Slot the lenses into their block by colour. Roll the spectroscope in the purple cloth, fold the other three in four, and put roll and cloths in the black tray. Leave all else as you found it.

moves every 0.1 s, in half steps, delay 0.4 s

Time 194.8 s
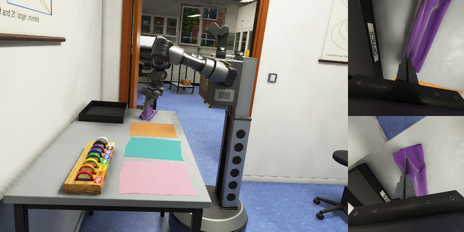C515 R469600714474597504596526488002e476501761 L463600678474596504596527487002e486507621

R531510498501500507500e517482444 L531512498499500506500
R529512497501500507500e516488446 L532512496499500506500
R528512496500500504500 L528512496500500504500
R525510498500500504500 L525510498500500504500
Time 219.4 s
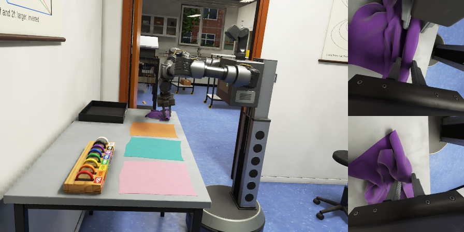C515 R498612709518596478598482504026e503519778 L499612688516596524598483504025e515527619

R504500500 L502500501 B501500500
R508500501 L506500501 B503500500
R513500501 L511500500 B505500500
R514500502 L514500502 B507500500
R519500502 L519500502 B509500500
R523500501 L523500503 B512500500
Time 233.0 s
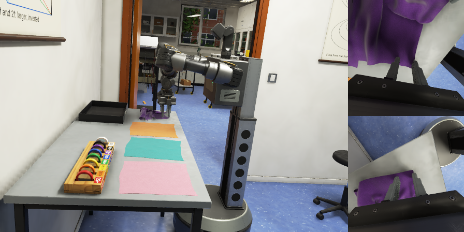C515 R493613724500600500599500487031e481512775 L496613687500600500595500530031e491519632

R500506500 L500506500
R500510500 L500512500
R500510500 L500510500
R500506500 L500506500
R500506500
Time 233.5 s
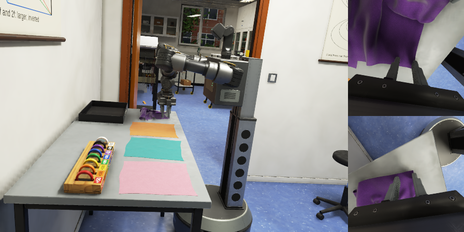C515 R493614724500600500599500487031e481512775 L496614687500600500595500530031e491519632

L500506500
hold
R500504500
hold
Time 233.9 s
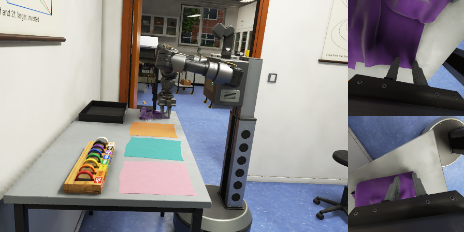C515 R493615724500600500599500487031e481514775 L496615687500600500595500530031e490520632

R500504500500500500495 L500504500500500500495
R498504499
L498504499
R497504501500500500495 L496504498500500500496
R496504500
R496504500500500500496 L496506498500498500495
R496504500
R496506500500502500495 L494504498500500500496
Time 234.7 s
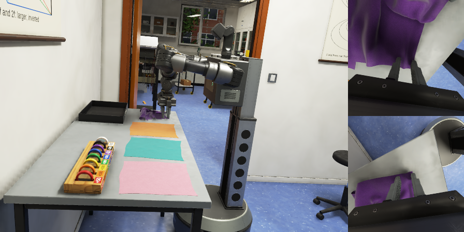C515 R493615724500600500599500487026e481514774 L496615687500600500595500530026e490520632

hold
R495504502500500500497 L494506499500500500496
hold
R496506500500500500497 L496506498500500500497
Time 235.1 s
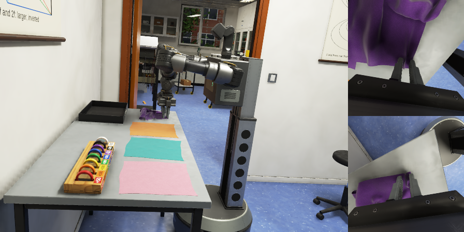C515 R492615724500600500599500487017e481514775 L496615687500600500595500530017e490521632

R496506500 L496506498
R496504500500500500497 L496504498500500500497
R495504502 L496506498
L496506498
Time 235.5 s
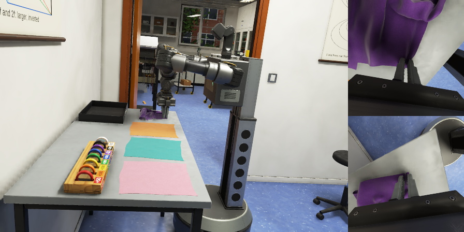C515 R492615724500600500599500487010e481514775 L495615687500600500595500530009e490521632

R497506501
hold
R497506501500500500505 L498504499500500500505
hold
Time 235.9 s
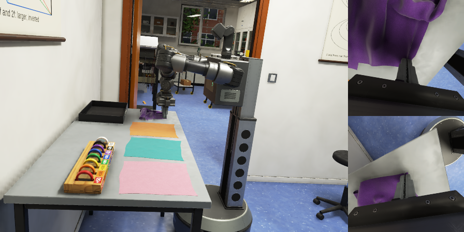C515 R491615724500600500599500487002e481514775 L495615686500600500595500530002e490521632

hold
hold
hold
R496496500500498500500 L493498495500502500500
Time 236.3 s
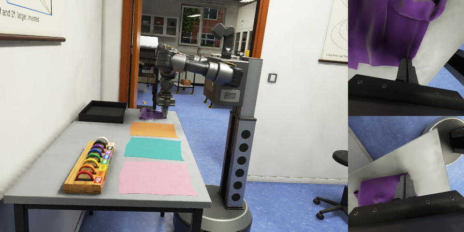C515 R491615725500600500599500487002e481514775 L495615686500600500595500530002e490521631

R491486501500496500500 L489488489500504500500
R487472499500496500500 L485474483500508500500
R486462498500494500500 L484464480500510500500
R486456498500492500500 L482460477500510500500
R481454498500492500500 L479458474500512500500
R475454498501492498500 L474458474500512500500
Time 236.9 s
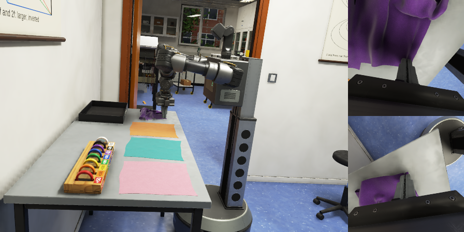C515 R490614725500600500599500488002e481513776 L493614685500600500596500529002e491520630

R472456499501492498500 L474458474500512500500
R472456499500492500500 L474458474500512500500
R472456499499492502500e514466502 L473456476500510500500e515462480
R468458497499492502500 L471458477498510499500e517454490
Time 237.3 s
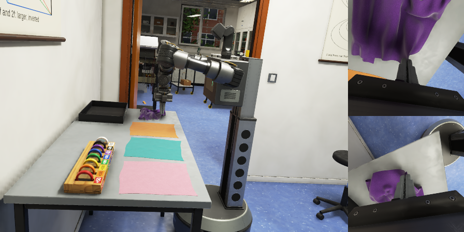C515 R486605724500600500600500494002e483506778 L489606680500600500598500521002e492513624

R466462499500494500500 L469462480498510499500e519450497
R461466499 L463464484500508500500e516460498
R460468498500498500500 L458466486
R458472497 L455468488500504500500
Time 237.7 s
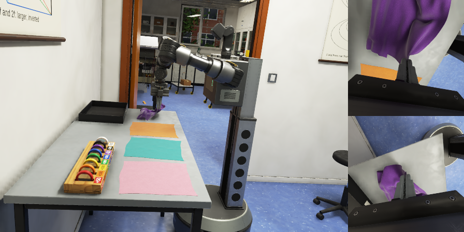C515 R480595724500600500600500500002e486499779 L483597675500600500599500513002e495506619

R456474496501498503500 L455470489499504502500
R453478498500498504500 L453474493500502504500
R452484499499498506500 L450480494499502506500
R449490498501500509500 L446486494499502508500
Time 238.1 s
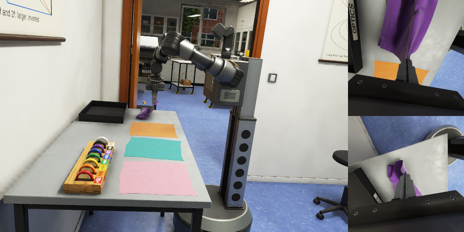C515 R472587724500600500600500503002e488494779 L476588671500600500600500507002e499498618

R447494497500500511500 L443492495500500511500
R449496498500500511500 L445496496499500513500
R453496498500500511500e501496487 L451496497500500511500
R464496498501500509500 L463496500499500508500
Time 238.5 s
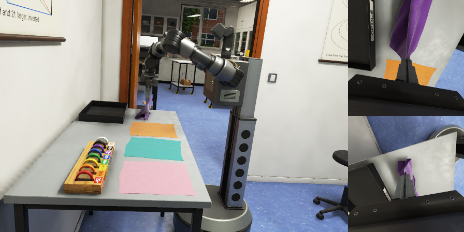C515 R462583723498600500600502504002e488493777 L465583669498600500600502505002e499495620

R475496498499500506500 L474498500499500506500
L486500498
R496500500
hold
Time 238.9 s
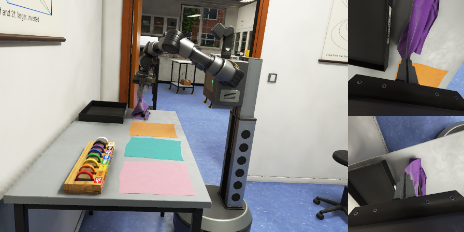C515 R451582723491600500599509504002e488493773 L453581669491600500599509504002e499496623

L502498501
hold
hold
hold
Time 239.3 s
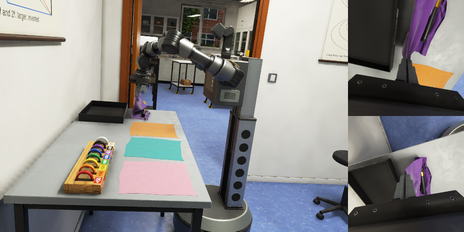C515 R448581723488599500599512504002e488493772 L450581668488599499599512504002e498496625

R491504501499500502500 L491504501499500502500
R480506500499500506500 L481506498499500506500e499500506
R470510500500500511500 L468510497501500509500e498502506
R461512499499498513500 L460512496500500511500
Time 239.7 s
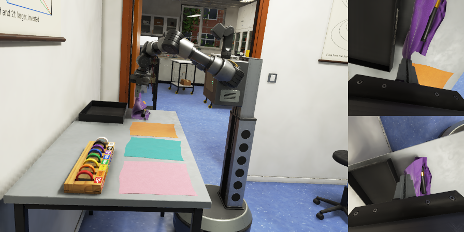C515 R448581723488599500599512504002e488493772 L450581669488599500599512504002e498496625

R455514498499498513500 L456514496498500514500
R452518501499500513500 L452518495500500515500
R452522499498500514500 L452522495500500515500
R455524498498500514500 L456524496499500513500
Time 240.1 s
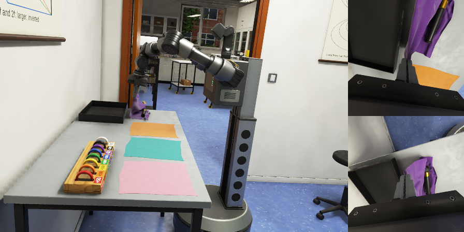C515 R443583723483599499598517504002e487494772 L445583668484599500599516504002e498496626

R458528497499500513500 L460528498499500513500
R461532499499500513500 L461530499499500513500
R465532500500500511500 L464532498499500513500
R468528499500500511500 L468528499500500511500
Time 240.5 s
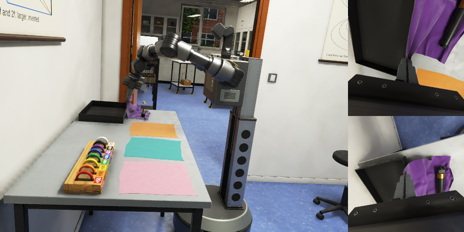C515 R432587723474596498596526504002e485498771 L435587667474596499596526504002e496500627

R475522498501500509500 L477522499501500509500
R484514497499500506500 L483516499
R492506499 L492508499
L498502499499500502500
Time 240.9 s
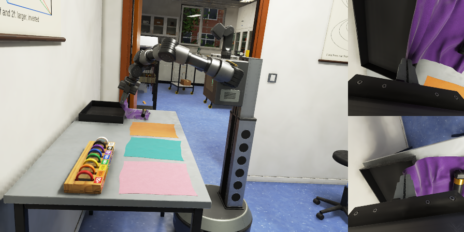C515 R424594723466594498594534504002e483504769 L426594667466594498594535504002e494507629

hold
hold
R496504498500500500510 L496502498500500500510
R492506499502500501522e501498487 L490504498501500498522
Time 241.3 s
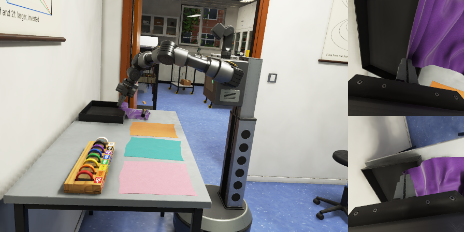C515 R421597722462593498593538504002e482507768 L423597667463593499593537504002e493510630

R486504498 L483502499
R481496498500502500514 L482496501500500500527
R483486499 L483488499
R487474501 L487476499
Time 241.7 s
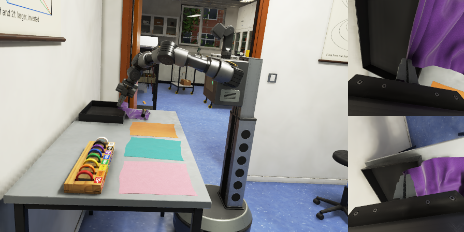C515 R420597722463593498593538504010e482508768 L423597667462593498593538504002e493510630

R500456500 L500456500
R513444501 L513442501
R513458501 L513456501e510466498
R506484501 Le506484502
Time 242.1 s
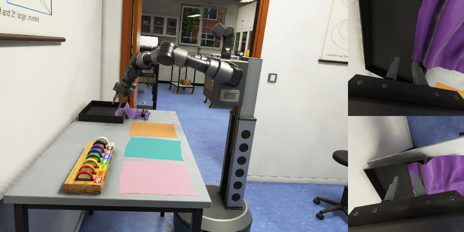C515 R417595722463593499593538504031e482508765 L419596667463593498593537504031e492512633

hold
hold
hold
hold
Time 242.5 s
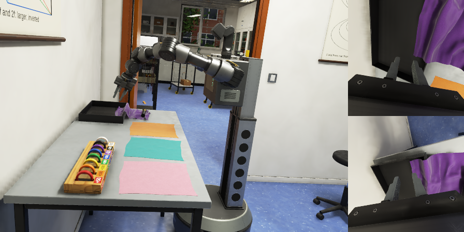C515 R418586722462593499592538504031e483502766 L421586667462593498593538504031e494505632

R504498500 L504498500
R503498499 L502498501
hold
hold
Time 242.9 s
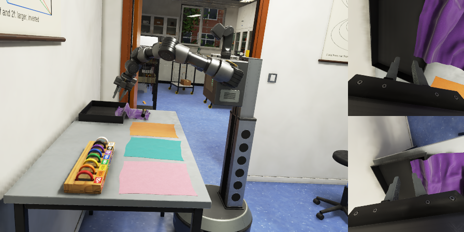C515 R418587722463593499593538504031e484502766 L420587667463593498593537504031e494505632

hold
hold
R517498501500498496500 L517498501500500496500
R534496501500498489500 L536496502500500489500
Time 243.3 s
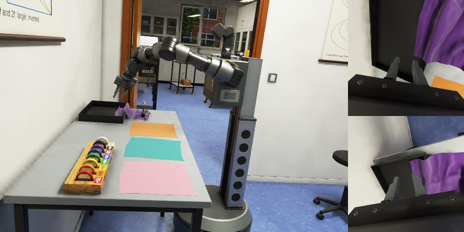C515 R418587722462593499593538504031e484502766 L420586667463593498593537504031e494505632

R555492504501500483500 L555492504501500483500
R571492502502500479500 L570494504500500478500
R582496502501500477500e508478512 L583498505501500477500
R586504502501500477500 L589504505501500477500
R587514504501500477500 L589514505501500477500
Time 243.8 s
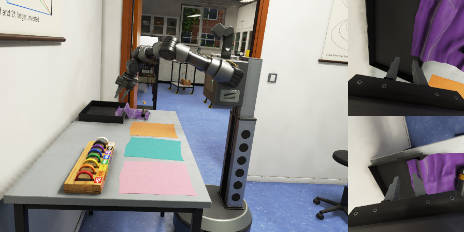C515 R422586722466594498594534505031e484501767 L424586667466594498594534504031e495504631

R587524504501500477500 L586526506501500477500e503500482
R583532505502500481500 L583532505502500479500
R579538503501500483500 L581538504501500483500
R570540504501500487500e494518515 L570540504499500487500
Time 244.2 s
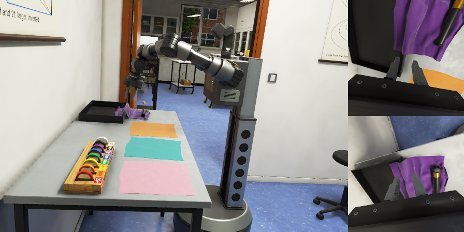C515 R438586723481598499598519505031e486497770 L441586668481598499598519504031e496500627

R559540503499500491500e493518510 L559540503499500491500
R542536503501500494500 L542536503
R528528501 L528528501501500498500
R515516500 L515516500
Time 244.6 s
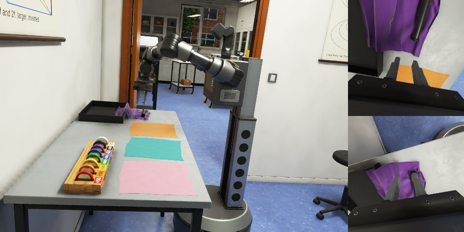C515 R456592723495600500600505505031e485500775 L459592669496600500600504504031e496501622

L504506500
hold
hold
hold
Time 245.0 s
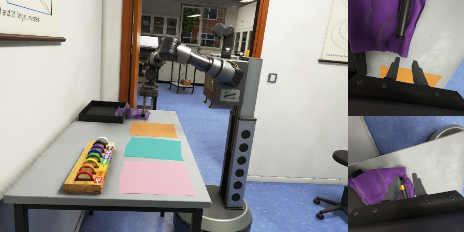C515 R466600724500600500600500505031e484503776 L469600670500600500600500504031e495506620

hold
R498500499
L498500499
hold
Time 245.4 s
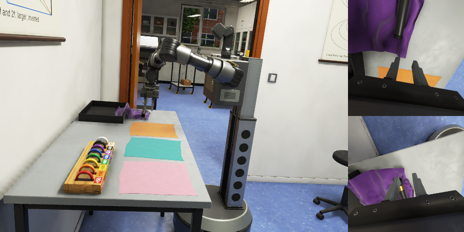C515 R467601724500600500600500505031e483504776 L469601670500600500600500504031e495506619

R499500502
hold
R500500500
R496504498 L498504499500500500497
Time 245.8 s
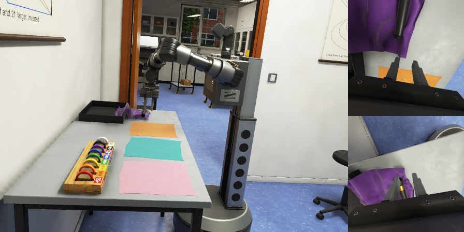C515 R467601724500600500600500505031e483504776 L469601669500600500600500504031e495506619

R492512499 L496512500
R487522499500500500496 L491524501
R482532497 L487534499500500500496
R482538497 L487538499500500500497
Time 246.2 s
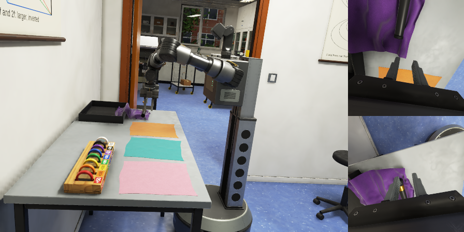C515 R466601724500600500600500505031e483504776 L469601669500600500600500504031e495506619

R484540497 L489538500
R490536498 L496536500
R496528498 L497528501
R500518500 L500518500
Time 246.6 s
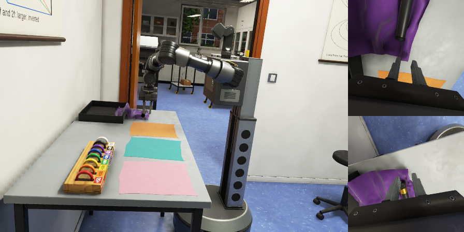C515 R463606723500600500600500505027e482507775 L467606669500600500600500504025e494510620

hold
R500502500
R500500500
L500500500
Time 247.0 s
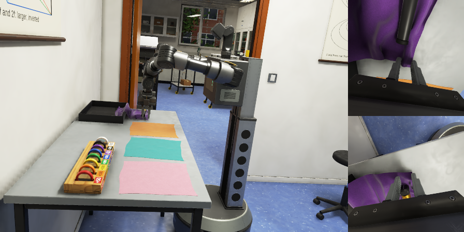C515 R461613723500600500600500505027e480513773 L465613669500600500600500504025e492516622

hold
R500504500 L500506500
R500510500 L502512501
R502512501498500499500 L502512501
R502508501498500499497 L500508500
R500508500500500500496 L500508500
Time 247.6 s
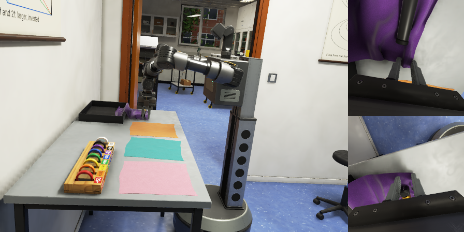C515 R461614723500600500600500505027e480514773 L465614669500600500600500504025e492516621

R500508500500500500490
R498506499500500500503 L500506500
hold
hold
